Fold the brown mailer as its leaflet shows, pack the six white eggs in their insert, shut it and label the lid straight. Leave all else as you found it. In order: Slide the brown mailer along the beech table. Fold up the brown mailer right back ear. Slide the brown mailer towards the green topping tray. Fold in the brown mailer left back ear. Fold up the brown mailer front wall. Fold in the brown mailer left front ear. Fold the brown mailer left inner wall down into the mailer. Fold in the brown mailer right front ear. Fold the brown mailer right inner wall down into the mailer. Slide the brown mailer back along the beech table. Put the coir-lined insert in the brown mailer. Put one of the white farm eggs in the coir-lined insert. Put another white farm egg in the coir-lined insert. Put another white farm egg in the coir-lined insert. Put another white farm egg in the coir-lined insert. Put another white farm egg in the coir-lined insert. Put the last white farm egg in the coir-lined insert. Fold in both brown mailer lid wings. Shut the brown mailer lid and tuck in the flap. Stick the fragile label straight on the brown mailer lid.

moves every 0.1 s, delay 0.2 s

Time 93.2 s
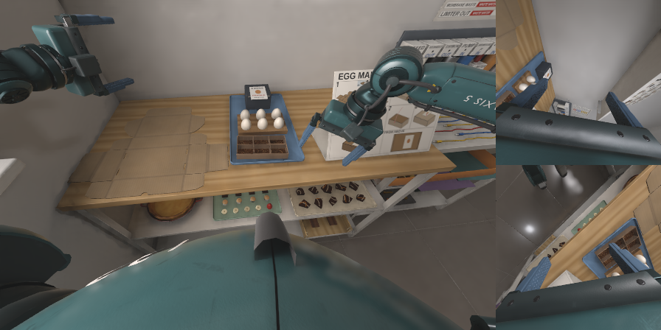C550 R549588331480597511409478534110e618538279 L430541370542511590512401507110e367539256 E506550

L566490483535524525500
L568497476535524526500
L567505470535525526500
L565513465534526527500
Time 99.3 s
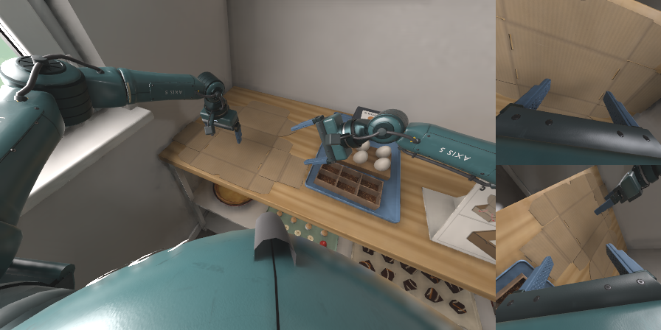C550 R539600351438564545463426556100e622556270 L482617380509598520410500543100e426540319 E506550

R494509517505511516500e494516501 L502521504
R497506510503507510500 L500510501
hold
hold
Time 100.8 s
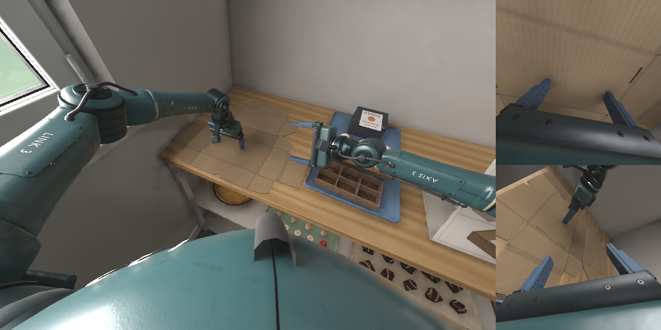C550 R536604360433541562498415553100e620565270 L485630385510597520411500545100e434550320 E506550

L488504476
L488504475
L488504475
L488504476
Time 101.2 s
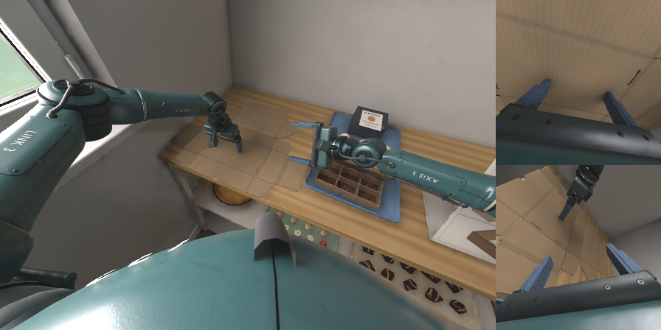C550 R536604360433541562498415553100e620565270 L482630379511597521411500545100e427547318 E506550

L488504475
L488504475
L488505475
L488505475499499501500
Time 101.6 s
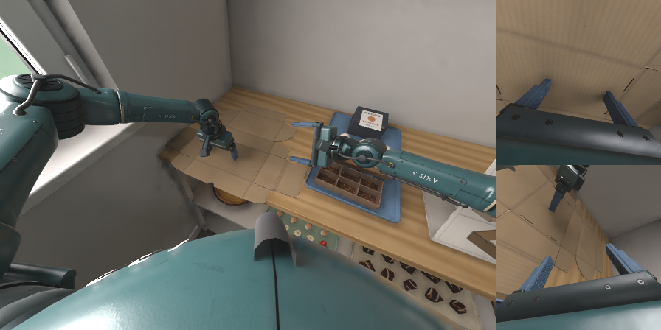C550 R536604360433541562498415553100e620565270 L477630370511597521411500545100e418544316 E506550

L488505474
L488505476498499501500
L492505483
hold
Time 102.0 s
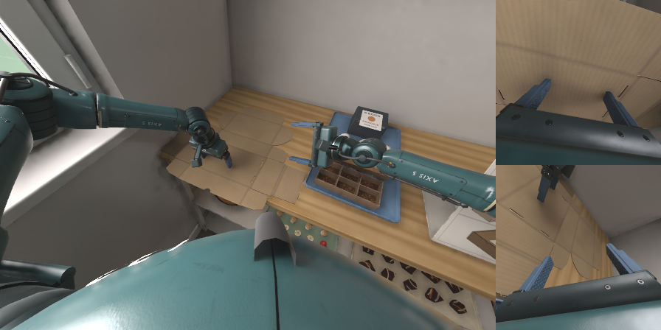C550 R536604360433541562498415553100e620565269 L473630360511597522410500545100e410542313 E506550

hold
hold
L505497513
L513490529
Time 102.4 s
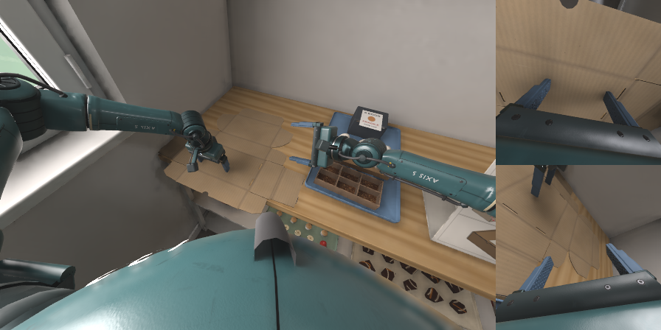C550 R536604360433541562498415553100e620565269 L471630357510597521410500544100e407542312 E506550

R500500501 L520492542499499500500
L519500542
L514509531
L507514516
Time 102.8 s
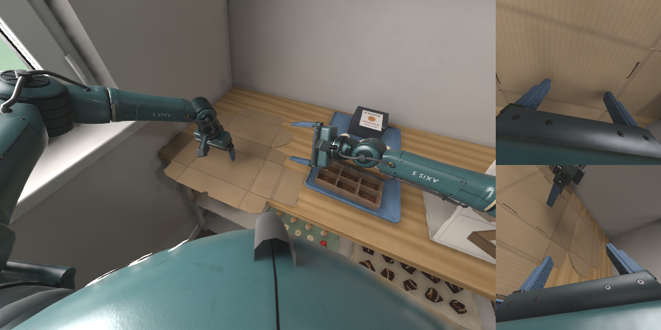C550 R536604360433541562498415553100e620565269 L477628370509598519410500543100e416543315 E506550

L503510506
hold
L500507501
hold
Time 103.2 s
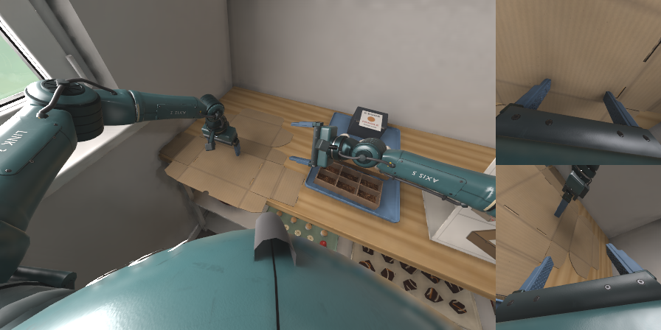C550 R536604360433541562498415553100e620565270 L480630377509598520410500543100e425547319 E506550

L499507500
L496506494
L493506486
L490506480
L489507478
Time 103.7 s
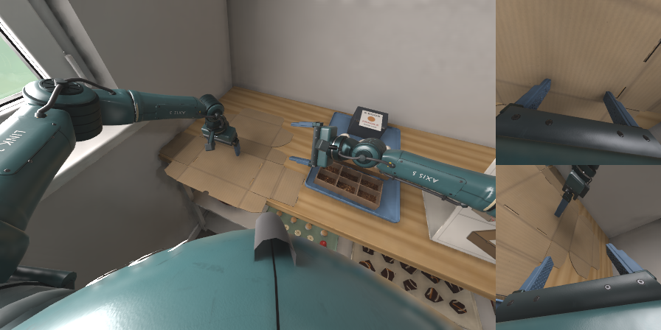C550 R536604360433541562498415553100e620565270 L480630375510597520410500543100e422546317 E506550

L489507478
L489508478
L488508478
L489508479
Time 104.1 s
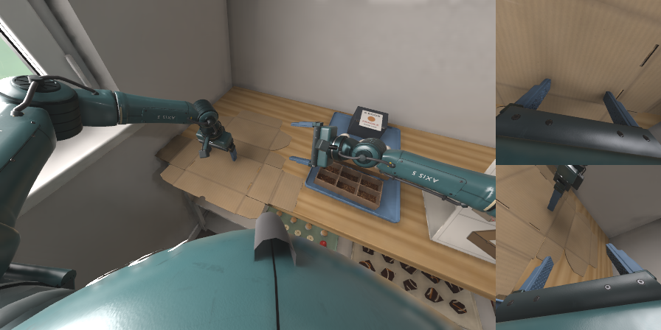C550 R536604360433541562498415553100e620565270 L477630369510597521410500543100e417545316 E506550

L492508485498500501500
L495508491
hold
hold
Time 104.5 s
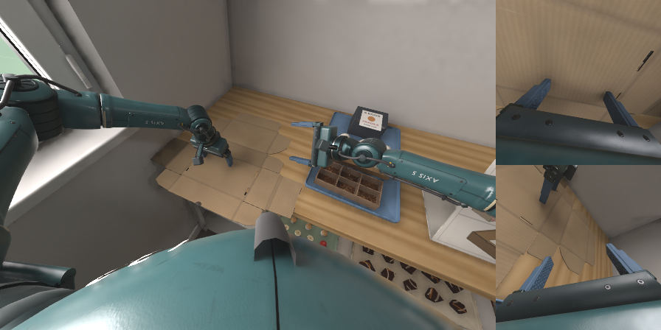C550 R536604360433541562498415553100e620565270 L474630363510597521410500543100e411543314 E506550

R499509503 L492497483
R498517506 L486488471
R497520506500499500500 L483485464
R498518505 L480492456
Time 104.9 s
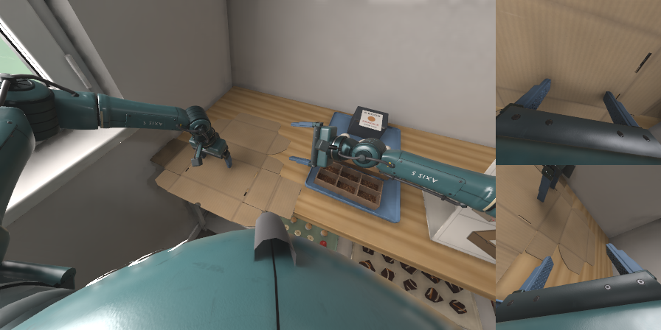C550 R536606360433541562498415553100e619565270 L472630359509598519410500543100e409542312 E506550

R500512504 L478498453
L479502455e474495479
R500501500 L484510464e482502485
L490517476499500500500
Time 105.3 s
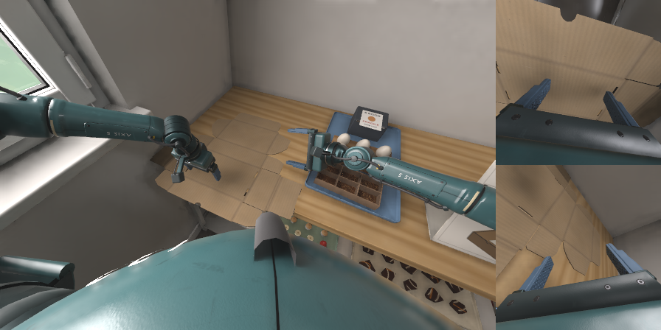C550 R535613363433541562498415553100e616570271 L464626342509598520410500544100e396539304 E506550

L494520487
L498518496
L499518499
L499516500
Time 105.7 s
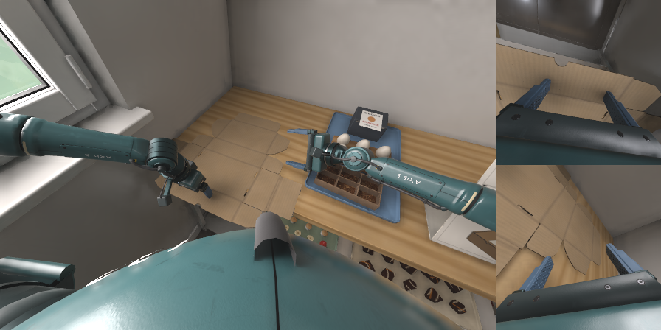C550 R535613363433541562498415553100e616571271 L458632331510598519410500543100e390541299 E506550

L500510500
hold
hold
L500500500
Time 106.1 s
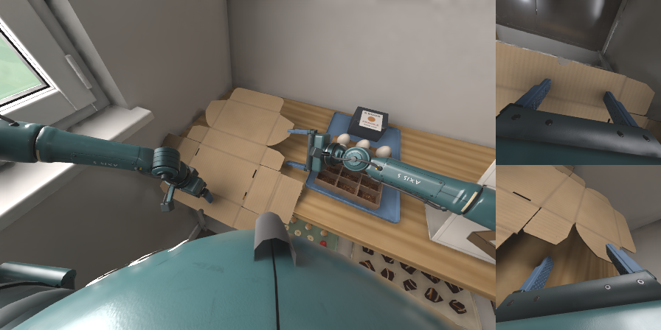C550 R535613363433541562498415553100e616570271 L458638330510598519410501543100e392545300 E506550

R498500501
R488500503
R476501506
R471504509
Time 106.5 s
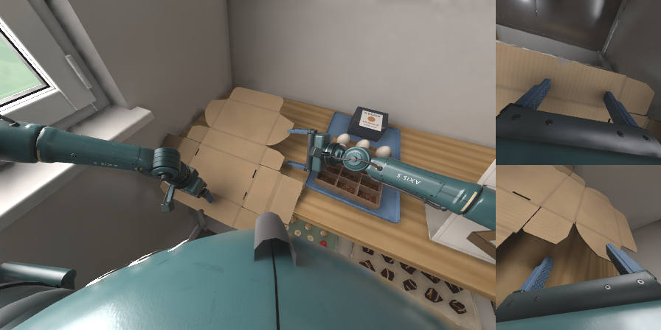C550 R535613363433541562498415553100e616570271 L458638330510598519410501543100e391545300 E506550

R475507510 L500498500
R485505506 L501487501
R496501502 L502475504501500500500
L506472511
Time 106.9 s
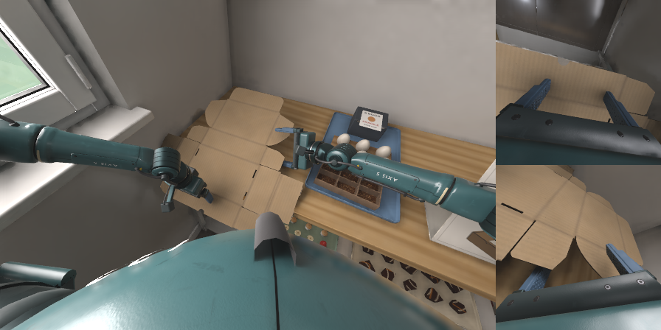C550 R524615366433541562498415553100e610572278 L458637330510598519410501543100e391544300 E506550

L510477519501500500500
L515483533
L519489542e528494522
L521493544e531496523
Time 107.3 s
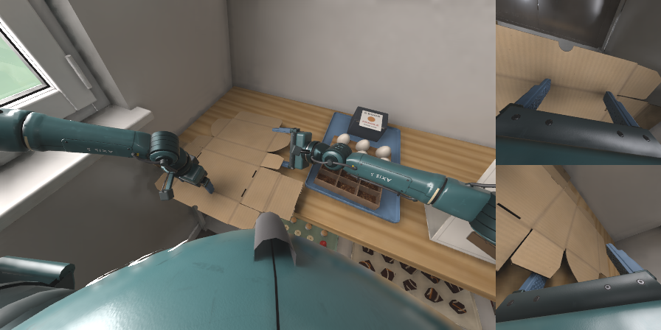C550 R523615367433541562498415553100e609573279 L461627335510597520410500543100e392540301 E506550

L519498540
L513508528
L507517516
L502519506
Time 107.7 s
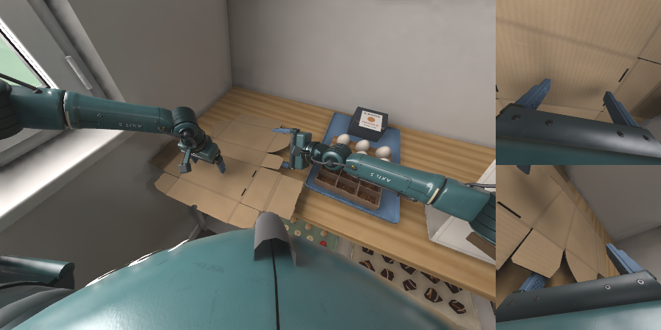C550 R523616367433541562498415553100e608573279 L469624353509598520410500543100e403539309 E506550

L500515502
L499509500
hold
hold
